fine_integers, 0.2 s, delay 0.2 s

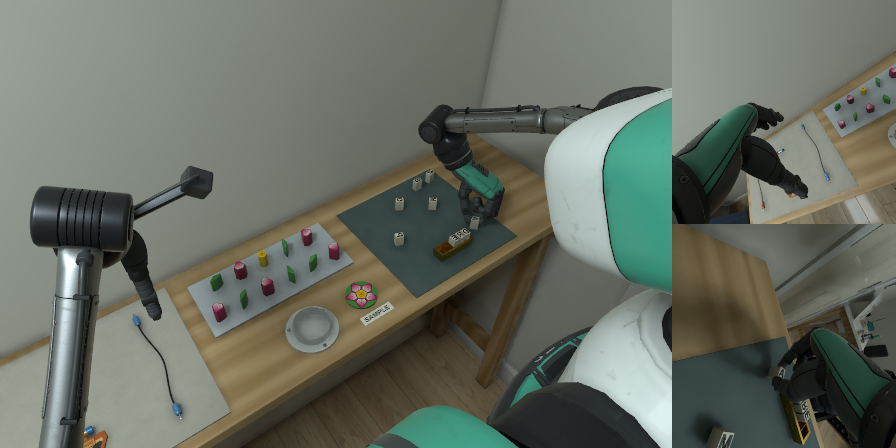R 464 -338 29, -14 18 -97, -78 -62 0, 4, tips 15 32 124, 16 58 125, 6 43 73, -10 40 64, -21 39 58. L 482 290 289, 0 0 -100, -100 0 0, 96, tips 15 12 123, 21 -106 124, 4 -106 125, -13 -107 122, -28 -104 102. Base. Camera 20 293 763, 59 -38 -71, -57 -82 -4
46385,-33830,2887,-27251,13164,3183,398,1528,3166,12415,1614,5782,12512,603,4346,7258,-977,3987,6406,-2105,3885,5768,48209,29013,28856,22214,-22207,2,9600,1511,1203,12308,2108,-10567,12423,402,-10621,12530,-1250,-10690,12154,-2810,-10438,10221,0,0,0

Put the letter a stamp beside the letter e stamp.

46398,-33826,3659,-27251,13164,3184,0,1613,4489,11976,1789,4570,12098,605,4348,6881,-974,3982,6025,-2009,3935,5480,48196,29013,28863,22215,-22209,5,9600,1511,1203,12308,2108,-10567,12423,402,-10620,12530,-1250,-10690,12154,-2810,-10438,10221,0,-1,0
